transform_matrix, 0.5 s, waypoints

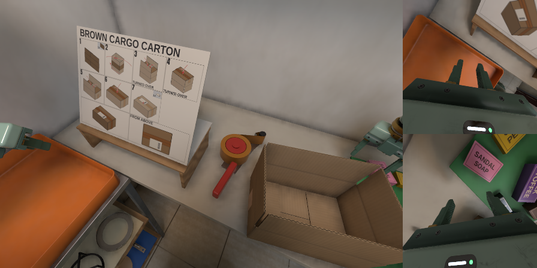R 484 -483 90, -1 -1 -100, -77 -64 2, 74. L 390 459 184, 43 -1 -90, 0 -100 1, 32. Base. Head 5 49. Camera 145 7 549, 66 6 -75, 9 -100 0
right matrix: 0.642 -0.766 -0.014 0.484 -0.766 -0.642 -0.010 -0.483 -0.001 0.018 -1.000 0.090; gripper: 0.074
left matrix: 0.904 -0.002 0.427 0.390 0.001 -1.000 -0.006 0.459 0.427 0.006 -0.904 0.184; gripper: 0.032
base: 0.000 0.000 0.000
head: 0.086 0.847

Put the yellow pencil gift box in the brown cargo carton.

right matrix: 0.027 -0.999 -0.019 0.468 -1.000 -0.027 -0.007 -0.594 0.007 0.019 -1.000 0.089
left matrix: 0.905 -0.001 0.426 0.390 0.001 -1.000 -0.005 0.459 0.426 0.005 -0.905 0.184
